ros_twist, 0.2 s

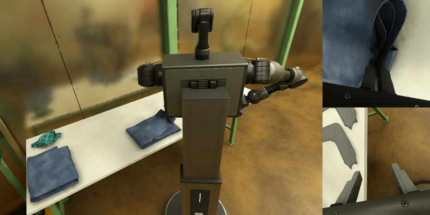R 409 -283 136, 58 2 -81, -56 -71 -42, 59. L 490 224 48, -28 37 -88, 54 -70 -47, 7. Base. Camera -802 85 964, 84 12 -54, 9 -99 -7

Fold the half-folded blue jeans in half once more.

right_twist: {linear: {x: 0.000, y: 0.000, z: 0.000}, angular: {x: 0.00, y: 0.00, z: 0.00}}
right_gripper: {position: 0.059}
left_twist: {linear: {x: 0.004, y: -0.002, z: 0.002}, angular: {x: -0.03, y: -0.02, z: 0.00}}
left_gripper: {position: 0.047}
cmd_vel: {linear: {x: 0.000, y: 0.000}, angular: {z: 0.00}}
